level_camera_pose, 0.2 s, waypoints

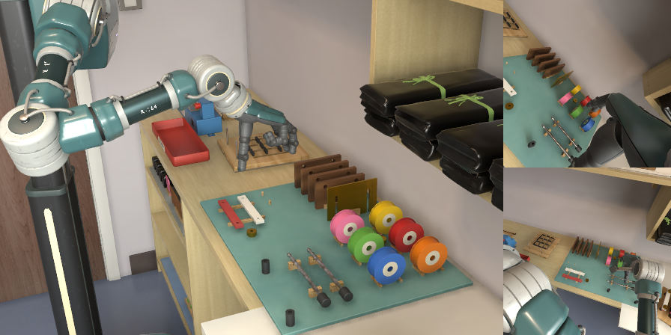R 6 528 1173, 9 100 -2, 82 -6 57, 96, tips 15 -12 123, 23 106 124, 6 106 125, -10 40 66, -21 39 60. Base. Camera 833, -2 43 90, 100 4 0
R502632543509600498582494557096t500500500i500500500m500500500r500500500l500500500 B500500500

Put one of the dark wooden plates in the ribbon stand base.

R508639552513599498573492568096i499500500m499500500
